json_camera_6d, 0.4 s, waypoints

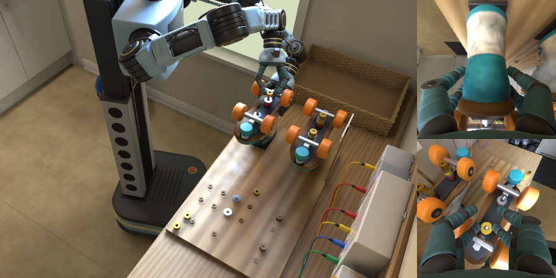R 202 -158 1268, -2 99 11, -100 -2 -2, 30, tips 19 -23 131, 19 23 131, -19 17 133, -19 -18 133. L 221 -114 1391, -43 90 -4, 86 40 -32, 66, tips 19 41 131, 19 -41 131, -19 -42 131, -19 42 131. Base. Camera 1118, 2 -66 -75
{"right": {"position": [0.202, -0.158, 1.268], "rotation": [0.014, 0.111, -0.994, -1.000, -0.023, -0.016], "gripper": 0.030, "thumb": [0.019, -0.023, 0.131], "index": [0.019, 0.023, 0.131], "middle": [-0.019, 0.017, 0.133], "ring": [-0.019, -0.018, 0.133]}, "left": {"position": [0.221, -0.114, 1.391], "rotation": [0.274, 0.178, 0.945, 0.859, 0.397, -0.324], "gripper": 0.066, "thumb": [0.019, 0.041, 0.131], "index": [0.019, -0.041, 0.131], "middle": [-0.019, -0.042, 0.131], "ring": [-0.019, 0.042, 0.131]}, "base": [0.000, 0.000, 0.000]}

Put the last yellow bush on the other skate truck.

{"right": {"position": [0.202, -0.147, 1.280], "rotation": [0.025, 0.118, -0.993, -1.000, -0.014, -0.026], "gripper": 0.030, "thumb": [0.019, -0.023, 0.131], "index": [0.019, 0.023, 0.131], "middle": [-0.019, 0.011, 0.132], "ring": [-0.019, -0.012, 0.132]}, "left": {"position": [0.221, -0.114, 1.391], "rotation": [0.275, 0.178, 0.945, 0.859, 0.397, -0.325], "gripper": 0.052, "thumb": [0.019, 0.013, 0.125], "index": [0.020, 0.002, 0.118], "middle": [-0.018, 0.001, 0.118], "ring": [-0.018, -0.001, 0.119]}, "base": [0.000, 0.000, 0.000]}
